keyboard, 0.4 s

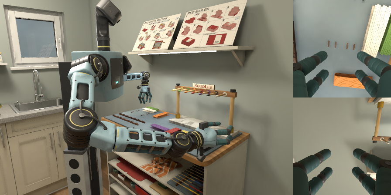R 283 274 693, 85 0 53, -53 0 85, 36, tips 18 -26 131, 19 26 131, -19 26 131, -19 -26 131. L -18 360 1602, 0 100 0, 67 0 74, 49, tips 18 33 131, 19 -32 131, -19 -32 131, -19 32 131. Base. Camera 1368, 0 20 98, 100 2 0

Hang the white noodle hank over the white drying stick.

R> r1 w1 L> w1 B -27 34 -7.5
